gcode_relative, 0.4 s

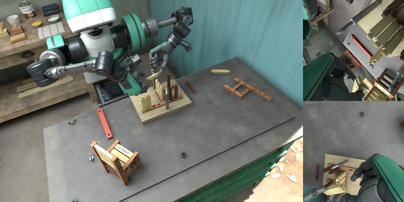R 519 96 280, -60 65 -47, 60 -3 -80, 16, tips 15 25 125, 15 68 125, 7 43 74, -9 40 66, -21 39 60. L 460 176 244, 75 -58 -30, 65 60 46, 9, tips 17 -29 124, 15 -62 126, 6 -45 63, -11 -43 56, -22 -42 51. Base. Camera 1126 -80 843, -64 21 -74, 40 91 -9

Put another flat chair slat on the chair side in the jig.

T1 G91 G1 X-14.4 Y19.3 Z-13.6 A0.2 B1.2 C0.5 S12.3
T1 M100 (thumb) -0.1 4.1 0.0
T1 M100 (index) 0.1 -2.5 0.0
T2 G91 G1 X0.0 Y0.0 Z0.0 A0.0 B0.0 C0.0 S0.0
T2 M100 (thumb) -0.8 2.3 1.1
T2 M100 (index) -0.2 -1.9 0.3
T2 M100 (middle) 0.1 0.9 1.9
T2 M100 (ring) 0.3 1.4 1.5
